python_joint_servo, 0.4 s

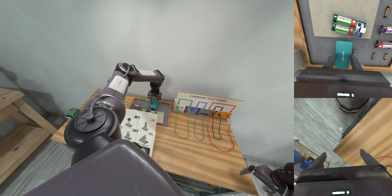R joints 26 -8 8 78 -41 -106 35, 563 -174 82, 0 0 -100, 0 100 0, 110. L joints 86 57 -118 54 -62 16 131, 509 540 62, 0 0 -100, -63 77 0, 47. Torso joints 839. Base. Head 55 43. Camera 105 71 705, 42 60 -68, 82 -57 0
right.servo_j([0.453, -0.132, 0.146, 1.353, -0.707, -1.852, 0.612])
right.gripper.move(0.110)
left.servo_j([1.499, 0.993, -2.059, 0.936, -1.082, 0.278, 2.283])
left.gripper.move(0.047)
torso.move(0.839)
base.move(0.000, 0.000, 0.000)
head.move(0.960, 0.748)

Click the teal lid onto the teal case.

left.servo_j([1.635, 1.063, -2.151, 1.092, -1.103, 0.259, 1.706])
left.gripper.move(0.037)
head.move(0.958, 0.748)
